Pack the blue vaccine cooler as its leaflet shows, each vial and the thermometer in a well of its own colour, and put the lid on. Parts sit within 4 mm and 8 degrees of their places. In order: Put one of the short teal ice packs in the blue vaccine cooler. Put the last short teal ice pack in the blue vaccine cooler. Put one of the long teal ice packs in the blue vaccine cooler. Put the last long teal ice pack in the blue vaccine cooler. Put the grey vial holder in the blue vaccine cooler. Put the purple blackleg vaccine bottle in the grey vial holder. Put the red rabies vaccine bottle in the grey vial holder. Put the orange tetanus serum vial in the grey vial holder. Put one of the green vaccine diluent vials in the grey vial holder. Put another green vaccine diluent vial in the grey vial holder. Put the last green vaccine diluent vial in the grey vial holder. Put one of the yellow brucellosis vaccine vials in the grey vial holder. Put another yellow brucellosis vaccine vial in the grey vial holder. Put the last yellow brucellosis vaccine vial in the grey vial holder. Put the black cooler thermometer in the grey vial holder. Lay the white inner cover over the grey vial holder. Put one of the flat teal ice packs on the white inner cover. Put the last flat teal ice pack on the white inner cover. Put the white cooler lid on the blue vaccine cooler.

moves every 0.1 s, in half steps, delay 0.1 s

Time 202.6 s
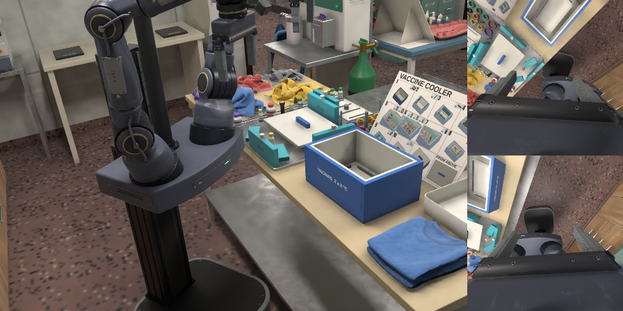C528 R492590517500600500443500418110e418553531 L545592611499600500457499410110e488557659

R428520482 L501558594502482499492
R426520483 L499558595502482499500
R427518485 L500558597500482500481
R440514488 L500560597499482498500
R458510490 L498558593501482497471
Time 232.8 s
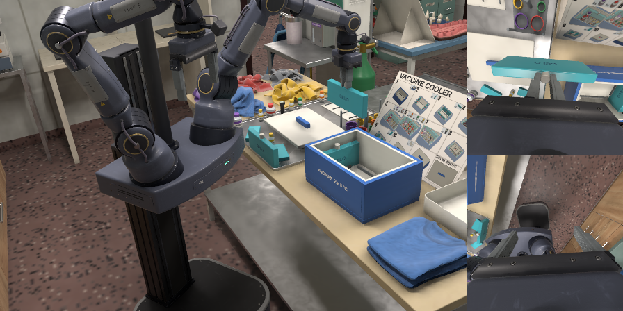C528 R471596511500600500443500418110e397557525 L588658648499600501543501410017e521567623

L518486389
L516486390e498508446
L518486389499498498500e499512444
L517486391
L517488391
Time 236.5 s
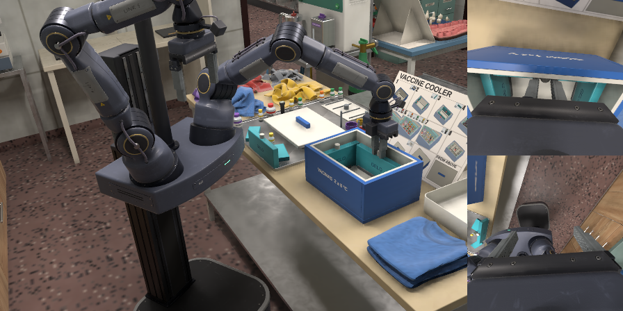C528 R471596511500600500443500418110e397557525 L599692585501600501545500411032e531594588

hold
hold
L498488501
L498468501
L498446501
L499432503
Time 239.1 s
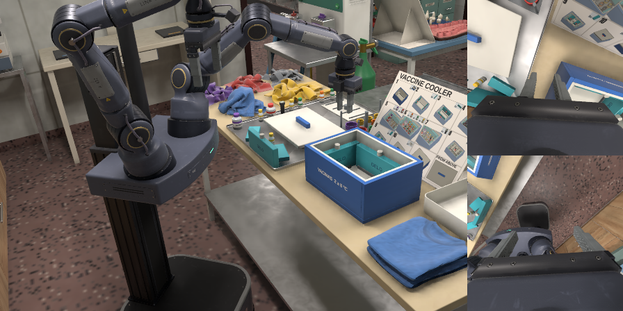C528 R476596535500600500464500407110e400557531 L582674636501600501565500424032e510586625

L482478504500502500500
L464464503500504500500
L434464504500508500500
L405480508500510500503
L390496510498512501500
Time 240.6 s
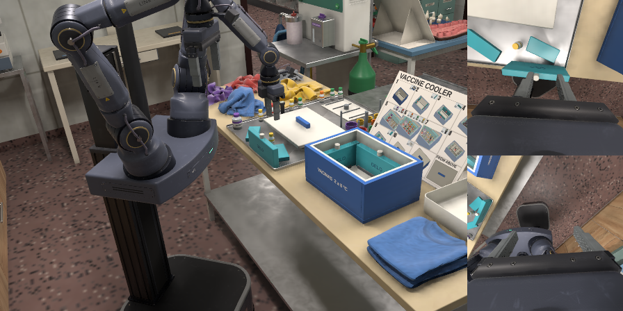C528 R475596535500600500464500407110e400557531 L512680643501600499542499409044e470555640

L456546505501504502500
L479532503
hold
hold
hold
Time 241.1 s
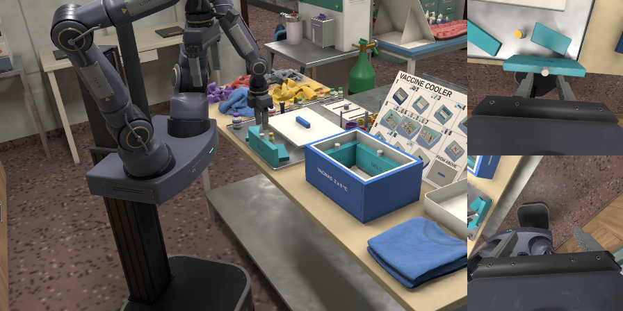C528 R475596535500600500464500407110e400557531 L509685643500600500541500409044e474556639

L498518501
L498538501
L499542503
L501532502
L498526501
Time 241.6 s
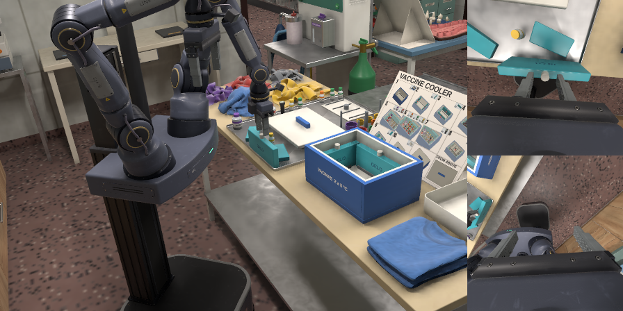C528 R475596535500600500464500407110e400557531 L509693643500600500541500409044e483560638

L498524501
L498514501
hold
hold
L498498501500500500460
L498500501500500500460
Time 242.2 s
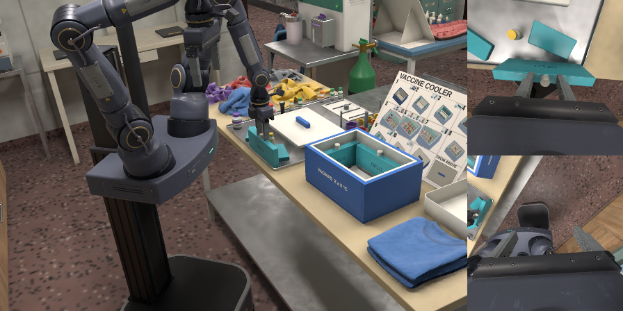C528 R475596535500600500464500407110e400557531 L509696643500600500541500409044e487562639

L498500501500500500460
L498498501500500500460
L498498501
hold
hold
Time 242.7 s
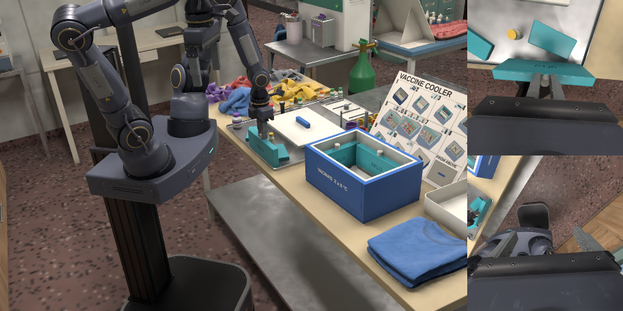C528 R475596535500600500464500407110e400557531 L509696643500600500541500409017e487562639

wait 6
L499498503
hold
hold
hold
L498474501
L498444501
L497416499
L501396497e382460512
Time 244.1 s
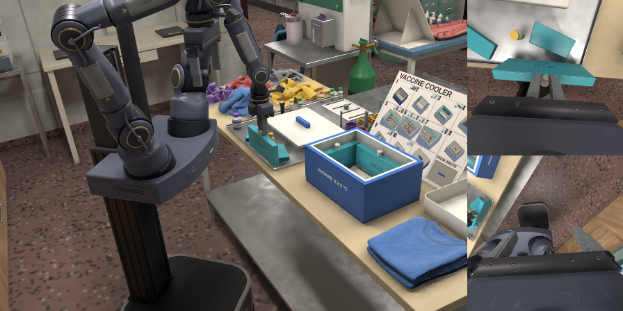C528 R475596535500600500464500407110e400557531 L509689643500600500541500409017e475557639

L509392487e389470513
L521396473e409482508
L536412453
L549426438499498498500
L558448425
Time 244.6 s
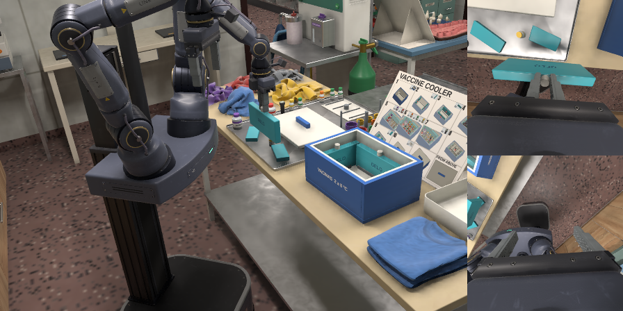C528 R475596535500600500464500407110e400557531 L514664636500600500541500409017e456553639

L562464419
L566476418500498500500
L567480415
L567482415
L569482414
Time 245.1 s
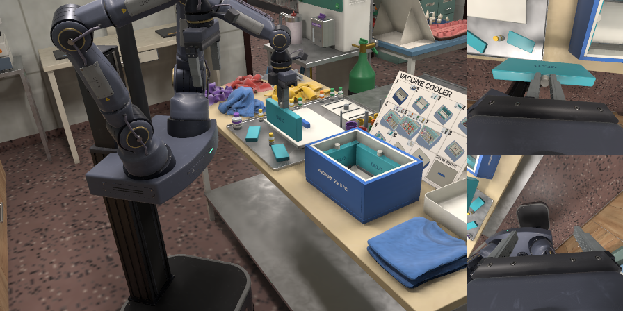C528 R475596535500600500464500407110e400557531 L533656612499600500543500410017e465559623

L567484415
L567484415499498498500e546544442
L567482415e547550444
L567482415e553554452
L566486418497498499500e558556458
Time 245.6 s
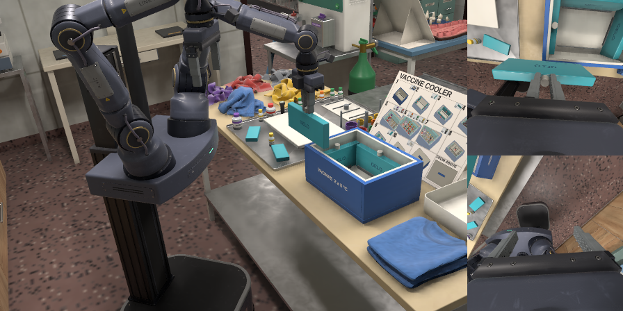C528 R475596535500600500464500407110e400557531 L550652589500600500544501410017e478571608

L568492417
L566506418
L559518427
L539528450
L520530476
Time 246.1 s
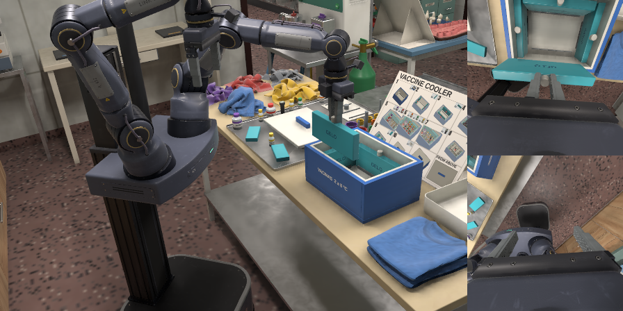C528 R475596534500600500464500407110e399557531 L565654571499600500544500410017e494588600

L505518496
L501502502
L499496503
hold
hold
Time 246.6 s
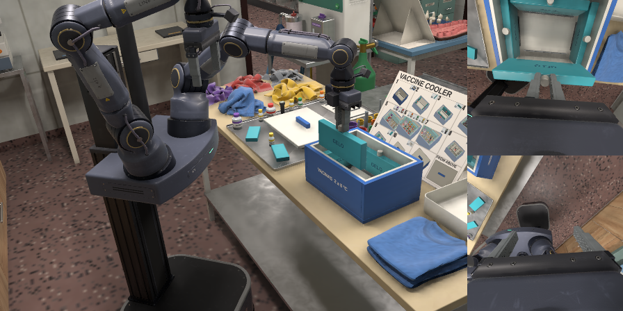C528 R475596535500600500464500407110e399557531 L567658569500600499544499410017e495590600

hold
hold
L498496505
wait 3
L497512499500498500500
L497530499
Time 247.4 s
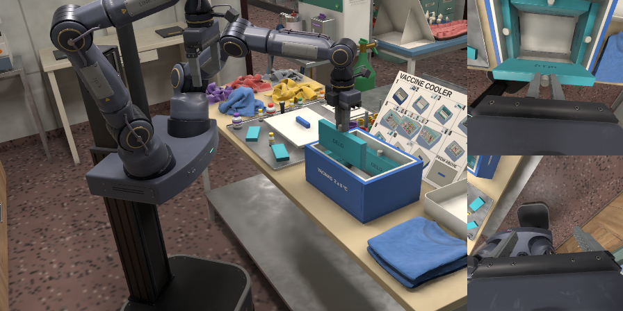C528 R475596535500600500464500407110e399557531 L567659569500600499545499411017e495590600

L497548499
L496558502
L496566500
L494570501499500503500
L496570500e511536486
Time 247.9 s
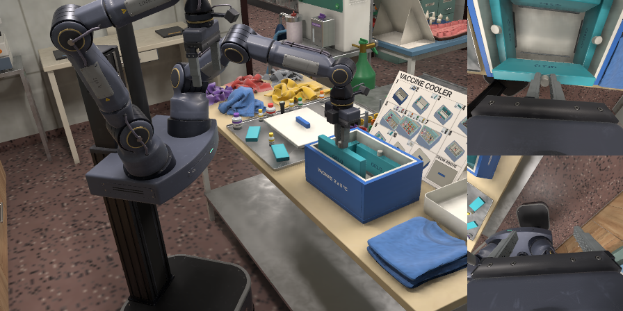C528 R475596535500600500464500407110e399557531 L566676568499600499545500411017e496595597

L496566502e511534486
L496556502e510530489
R497498503 L496544502e509524491
L497534503
L498522501
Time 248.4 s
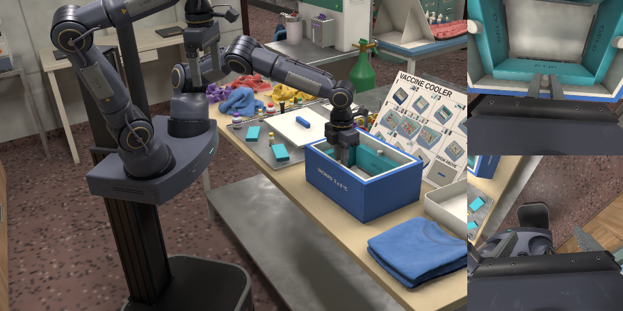C528 R475596535500600500464500407110e399557531 L566690568499600499545500411017e498602594

L499514503
L498500501
hold
hold
L498500501498500501515
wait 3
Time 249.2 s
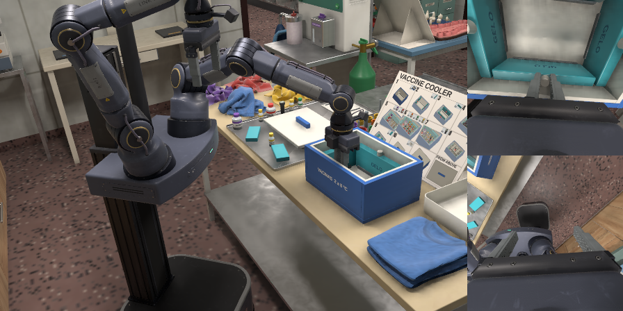C528 R475596535500600500464500407110e399557531 L566692568499600499545500411017e499603594

hold
L497498503
L497486503
L499468503
L501446502
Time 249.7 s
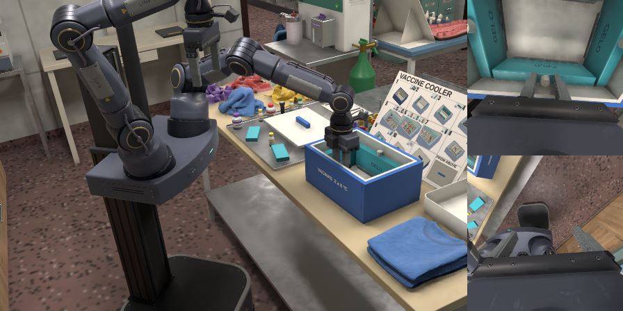C528 R475596535500600500464500407110e399557531 L566689568499600499545499411032e498602594

L499432503
L499430503
L497438503
L499456503
L498476501
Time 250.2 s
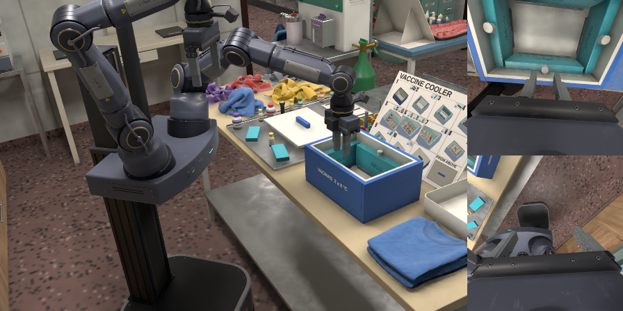C528 R475596535500600500464500407110e399557531 L566675568499600498545499411032e496595597

hold
hold
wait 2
B500502496
B502507482
B504514464
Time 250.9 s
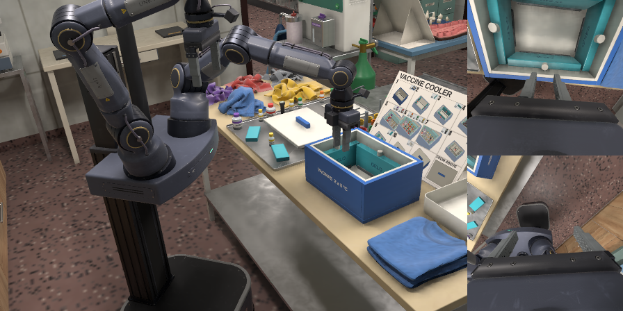C528 R474596534500600500462500407110e398557532 L565673566499600499543499410032e497595597

B505521448
B506524440
B506524439
B506522445
B504516458
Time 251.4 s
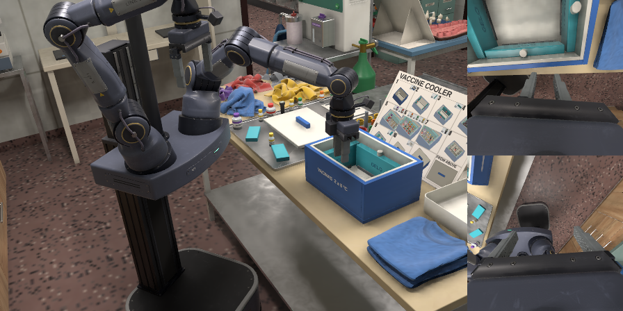C528 R466596534500600500446500416110e390557547 L561673548498600499526499403032e499595590

B502509476
hold
hold
hold
hold
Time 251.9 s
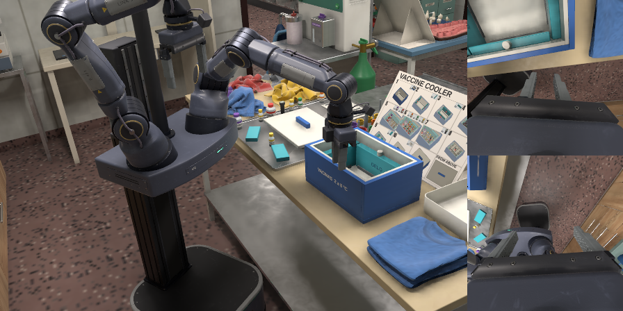C528 R463596534500600500441500419110e389557550 L559673542498600499520499402032e500595589

L500496504
L505478515500504500500
L510462533500508500500
L522464563500516500500
L531476589500524500500
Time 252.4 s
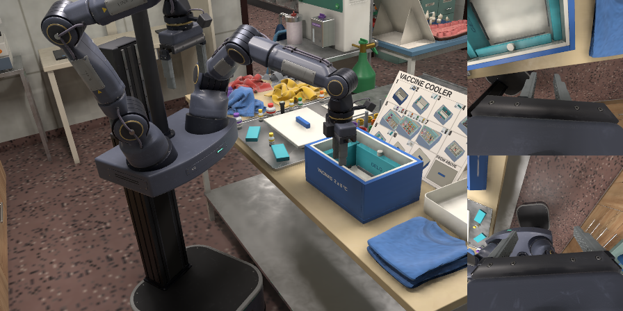C528 R463596534500600500441500419110e389557550 L562668549498600499514499401032e500589592

L539490605500528500500
L539502605500528500500
L539508605500526500500e523474540
L537510606500528500500
L536510604501528497500
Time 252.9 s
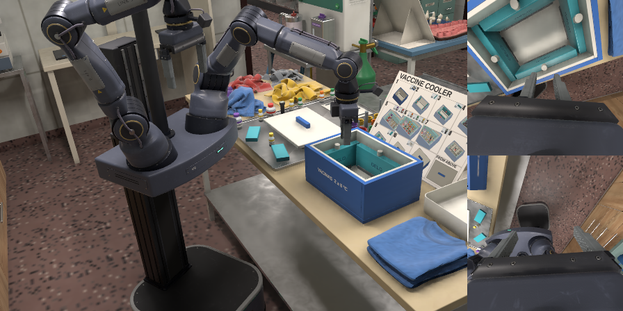C528 R463596534500600500441500419110e389557550 L572668575498600499489499401032e506580604

L539512605501528497500
L539512605500528500500
L539512605500528500503
L537510602500526500500e533498544
L535510603502526499500e532500542
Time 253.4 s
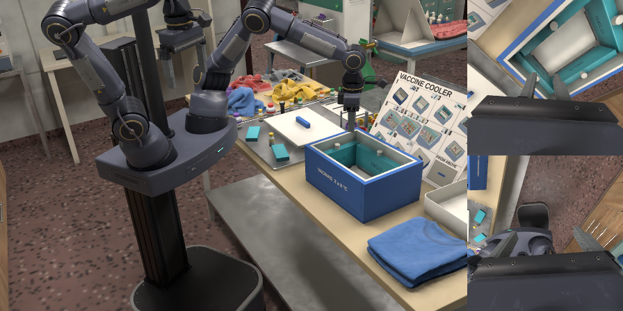C528 R463596534500600500441500419110e389557550 L581671599499600499467499406032e515577617

L539510605502528499500e537502547
L538510604500528500500e538504551
L537510602499526498500e536508550
L536512604499528498500
L537510602499528498500
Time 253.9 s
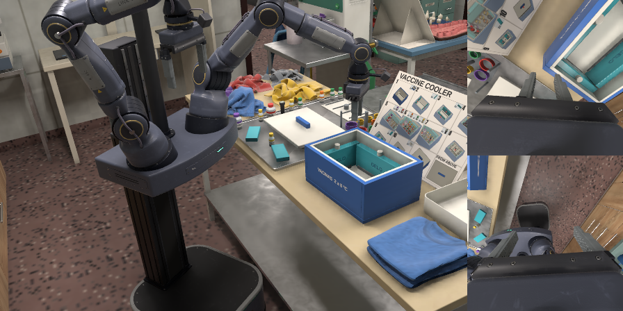C528 R463596534500600500441500419110e389557550 L592675626499600500445499417035e524578631

L537510602500528500500
L539512605502528499500
L535512603502526499500
L535512603499526498500
L535510601499526498500e534536551
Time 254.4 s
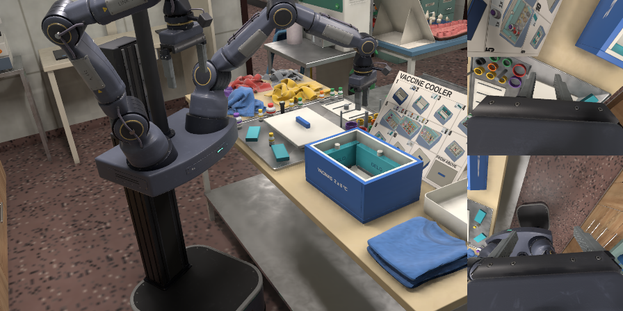C528 R463596534500600500441500419110e389557550 L602678653499600500426499433035e534584645

L538514604499528498500e536544550
L536518600500528500500
L536526598500526500500
L531534589499524498500
L523544566501518497500
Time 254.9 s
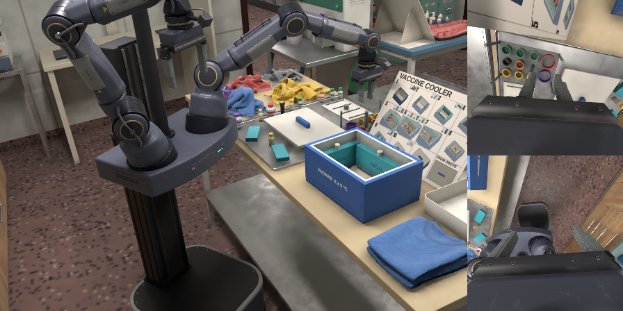C528 R463596534500600500441500419110e389557550 L612683679499600500412499453035e543598660

L513546543501512497500
L506530517
hold
hold
L497496499500500500500
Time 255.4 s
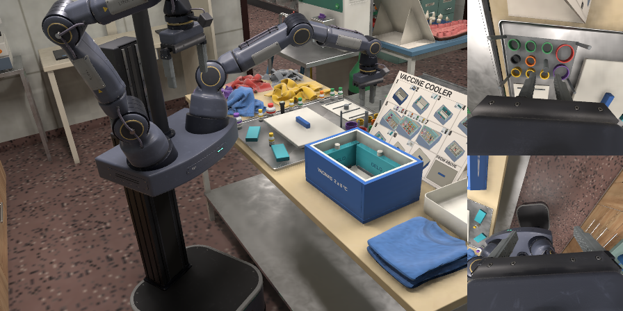C528 R463596534500600500441500419110e389557550 L615691687500600500409500460035e545604663

hold
hold
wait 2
L497498497
L496496495
L496496495
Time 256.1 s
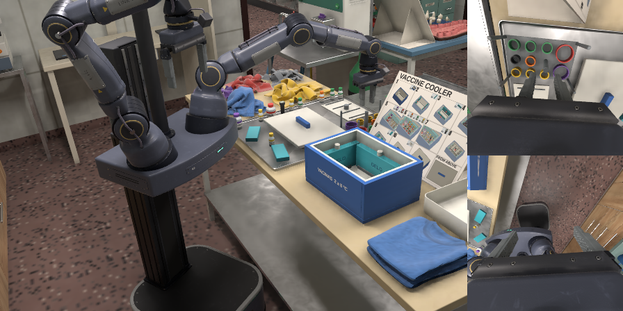C528 R463596534500600500441500419110e389557550 L615691686500600500408500460035e545604663

hold
hold
L498502501
L497518499
L499534498
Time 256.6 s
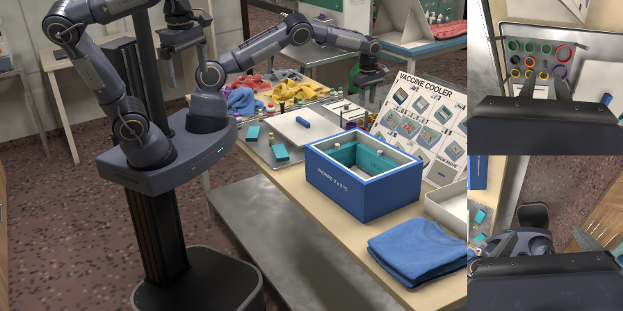C528 R463596534500600500441500419110e389557550 L615692686500600500408500460035e546605663

L499538498
L497534499
L497528499
L496524500
L498522501
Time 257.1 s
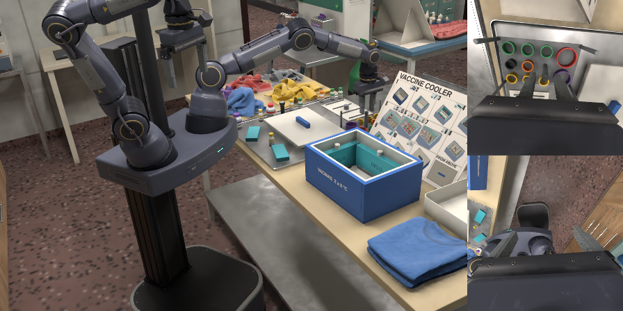C528 R463596534500600500441500419110e389557550 L615702686500600500408500460035e547610663

L498520501
L497512499
hold
L497498499
L497498499500500500465
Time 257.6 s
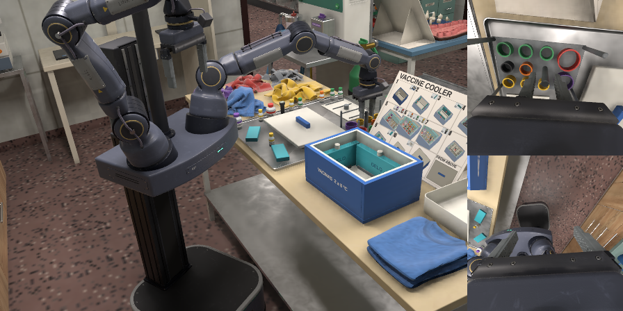C528 R463596534500600500441500419110e389557550 L615705686500600500408500460035e548612664

hold
hold
L498496501
hold
hold
hold
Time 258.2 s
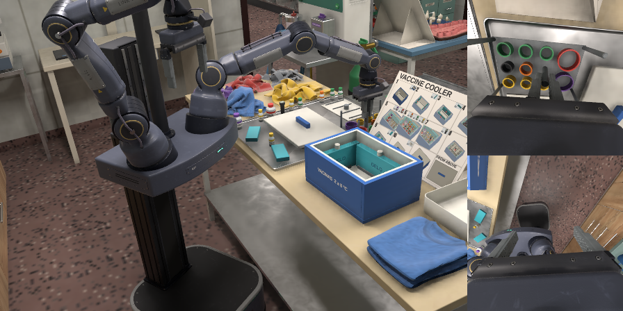C528 R463596534500600500441500419110e389557550 L615705686500600500408500460013e548612664

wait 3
L497474499
L496446500
L484416498499502498500
L465404496502504499500e467418484
L438410495502508499500e452400482
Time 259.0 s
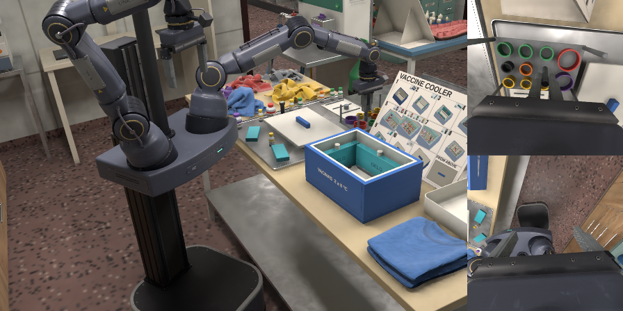C528 R463596534500600500441500419110e389557550 L613693686500600499408500460013e544600662

L415426492500514500500e441396487
L400442488498516501500
L397454481498518501500
L394460475501522502500
L393464467501526502500
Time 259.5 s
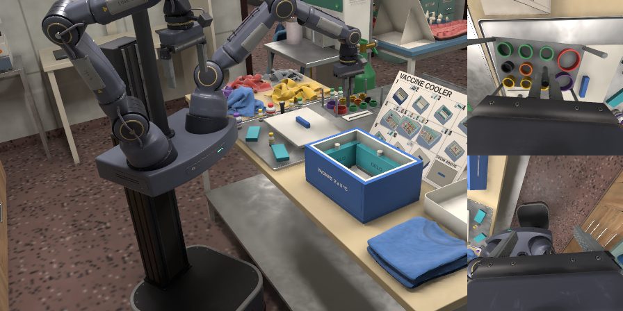C528 R463596534500600500441500419110e389557550 L590677683500600500404500473013e525574661

L400468453500528500500
L410472442500532500500
L428476429501534502500
L450478417501536502500
L475480406500538500500
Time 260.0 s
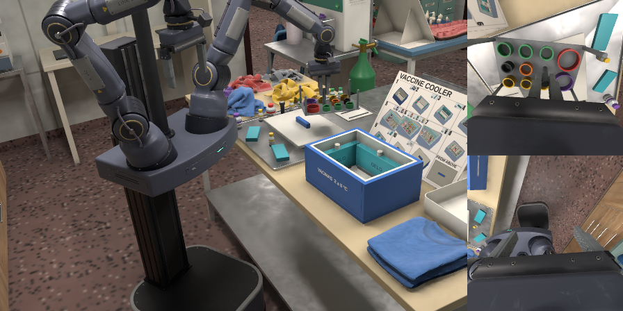C528 R463596534500600500441500419110e389557550 L568670668500600500400500501013e506561663

L494480400500538500500
L513478393498538501500
L527480395498536501500e520508456
L535482398500534500500
L541482396499534498500
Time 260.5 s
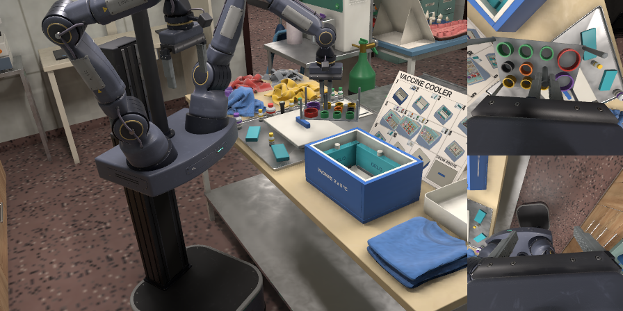C528 R463596534500600500441500419110e389557550 L570665642499600500406499534013e508562654

L544480399499532498500
L545480401499532498500
L543482401500532500500
L541482400500532500500
L535482394497534499500
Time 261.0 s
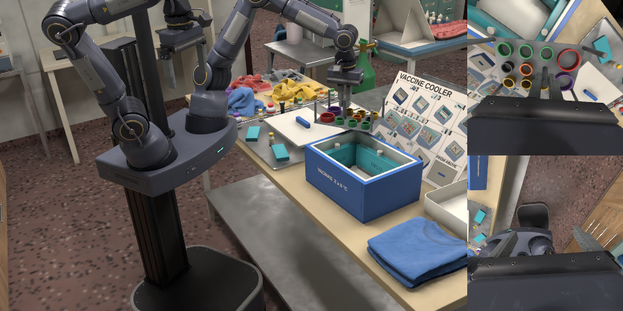C528 R463596534500600500441500419110e389557550 L582661612499600501422499563013e518569641

L529482395497536499500
L515488397499538498500
L498496402499536498500
L478514413499534498500e504524450
L467532427500532500500e497518455
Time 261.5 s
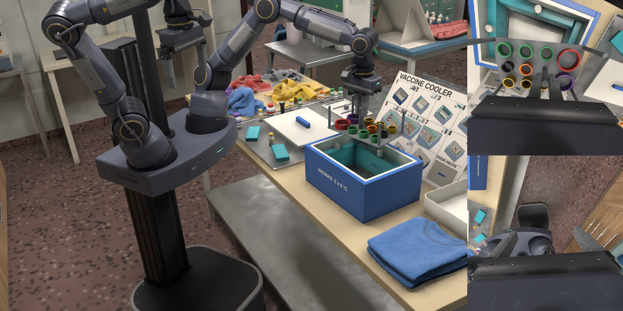C528 R463596534500600500441500419110e389557550 L586659588500600500444500583013e522578628

L473540455500520500500
L485536481498510501500
L495520498
hold
hold
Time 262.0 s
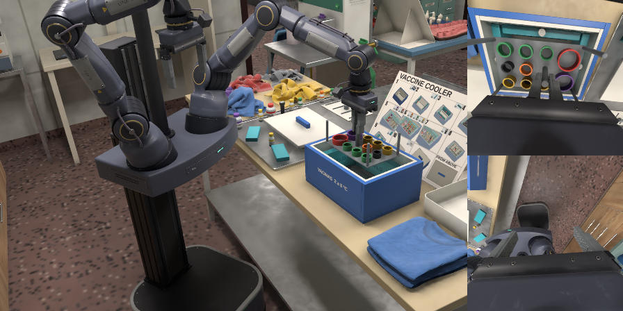C528 R463596534500600500441500419110e389557550 L581667580499600500455500589013e523580624

hold
hold
L499498503
L500498504
hold
L499498503
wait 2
L498522501
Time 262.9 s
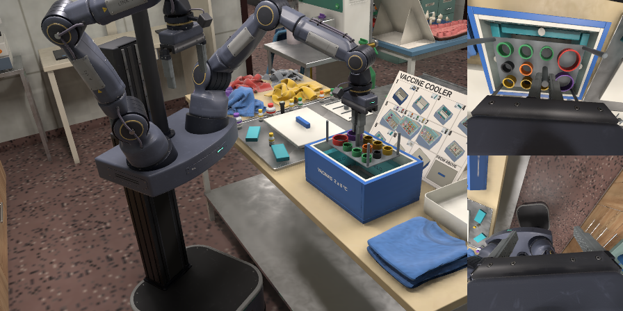C528 R463596534500600500441500419110e389557550 L581667580499600500455500589013e523580624

L497548499
L496570500
L498576501499500498500
L499582503
L498578501
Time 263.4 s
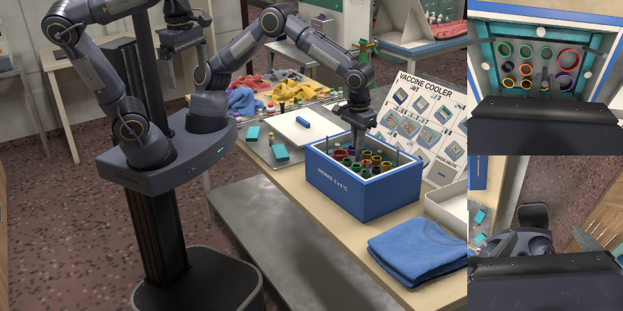C528 R463596534500600500441500419110e389557550 L581687580500600500455500589013e527587621

L498566501
L498548501
L498522501
L498506501
hold
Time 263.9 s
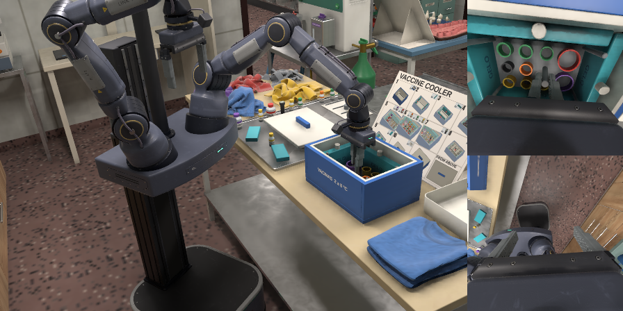C528 R463596534500600500441500419110e389557550 L581696580500600500455500589013e530592619

hold
L499502503
L497508503
L497512503
L498512501
L498514501
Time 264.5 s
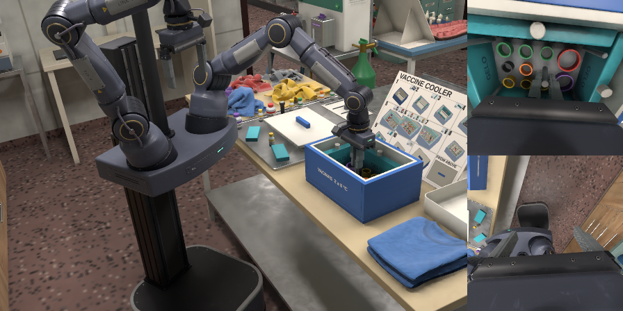C528 R463596534500600500441500419110e389557550 L581699580500600500455500589013e531593619

L498514501
L498510501
hold
hold
L499500503500500500517
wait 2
